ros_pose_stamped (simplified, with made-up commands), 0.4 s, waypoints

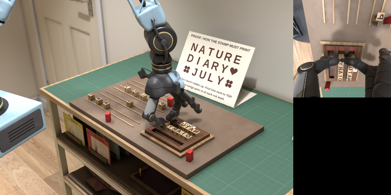R 478 -305 58, 3 -2 -100, 96 -29 4, 10, tips 0 -20 158, 30 113 166, 0 14 160, -30 114 166. Camera -443 -854 695, 74 49 -46, 53 -84 -5
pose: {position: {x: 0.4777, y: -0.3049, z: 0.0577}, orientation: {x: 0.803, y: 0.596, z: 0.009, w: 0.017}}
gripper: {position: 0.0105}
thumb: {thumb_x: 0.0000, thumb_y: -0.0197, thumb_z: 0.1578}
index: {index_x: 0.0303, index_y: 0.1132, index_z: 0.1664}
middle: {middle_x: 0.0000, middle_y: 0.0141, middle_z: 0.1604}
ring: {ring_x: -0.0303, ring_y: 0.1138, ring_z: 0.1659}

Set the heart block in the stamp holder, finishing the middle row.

pose: {position: {x: 0.4767, y: -0.3066, z: 0.0496}, orientation: {x: 0.803, y: 0.595, z: 0.009, w: 0.017}}
gripper: {position: 0.0000}
thumb: {thumb_x: 0.0000, thumb_y: -0.0179, thumb_z: 0.1571}
index: {index_x: 0.0303, index_y: 0.1131, index_z: 0.1665}
middle: {middle_x: 0.0000, middle_y: 0.0112, middle_z: 0.1592}
ring: {ring_x: -0.0303, ring_y: 0.1144, ring_z: 0.1655}
